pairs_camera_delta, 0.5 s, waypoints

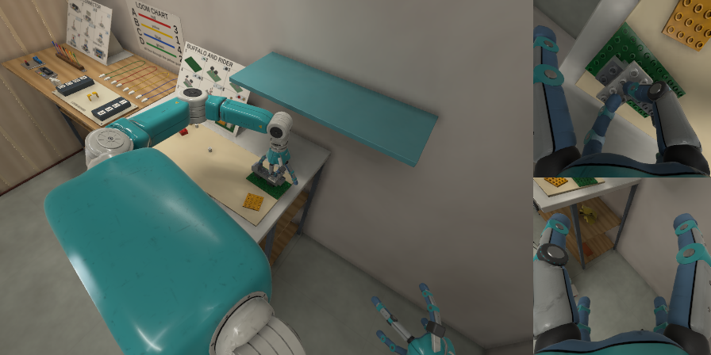R 290 291 563, -10 -35 93, 86 45 25, 126, tips 0 -73 123, 72 0 123, 0 72 123, -72 0 123. L 39 -19 981, -1 67 74, -62 58 -53, 7, tips 0 10 123, 84 0 118, 0 -10 123, -81 0 119. Base. Camera 827, 7 -64 -76

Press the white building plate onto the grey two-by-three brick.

R: position x=+1 y=+0 z=+1 rotation rx=-0.1 ry=+0.0 rz=+0.0 | L: position x=+0 y=+2 z=+3 rotation rx=-0.5 ry=-0.3 rz=+0.1 grip=-7 thumb thumb_x=+0 thumb_y=-2 thumb_z=-2 index index_x=+3 index_y=+0 index_z=-3 middle middle_x=+0 middle_y=+5 middle_z=-4 ring ring_x=-5 ring_y=+0 ring_z=-3 | base forward=+0 left=+0 turn_left=+0.0
